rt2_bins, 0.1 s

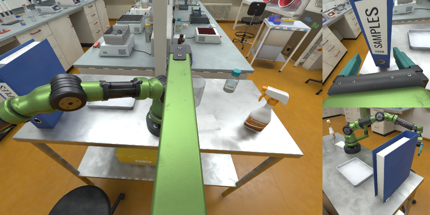R 569 115 166, 30 -88 -37, -95 -32 0, 94. Camera -15 420 548, 4 -69 -72, -100 -6 0

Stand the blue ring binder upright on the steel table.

0 125 134 129 139 132 134 1
